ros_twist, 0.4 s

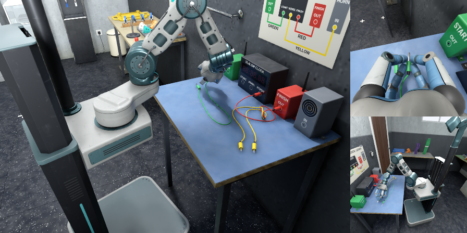R 590 85 66, 36 67 -64, 41 -74 -54, 16, tips 0 -17 157, 16 0 157, 0 19 158, -18 0 158. Base. Camera -185 -718 614, 47 66 -58, 80 -60 -4

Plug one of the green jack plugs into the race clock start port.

twist: {linear: {x: 0.035, y: -0.075, z: 0.008}, angular: {x: 0.01, y: 0.00, z: -0.98}}
gripper: {position: 0.001}
thumb: {thumb_x: 0.000, thumb_y: 0.000, thumb_z: 0.000}
index: {index_x: 0.000, index_y: 0.000, index_z: 0.000}
middle: {middle_x: 0.000, middle_y: -0.005, middle_z: -0.002}
ring: {ring_x: 0.003, ring_y: 0.000, ring_z: -0.001}
cmd_vel: {linear: {x: 0.000, y: 0.000}, angular: {z: 0.000}}
